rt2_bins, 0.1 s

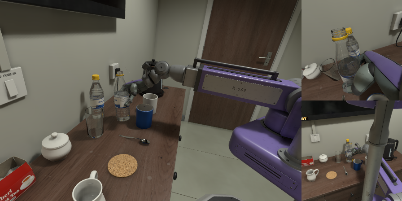R 488 492 926, -35 68 -65, 93 31 -18, 52, tips 15 13 122, 21 79 123, 4 81 123, -13 78 120, -28 75 108. Camera -120 741 1240, 76 -50 -42, -52 -85 8

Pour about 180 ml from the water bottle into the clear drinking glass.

0 118 134 128 124 142 132 152 128 128 128 128 128 128 128 128 128 128 128 128 128 128 128
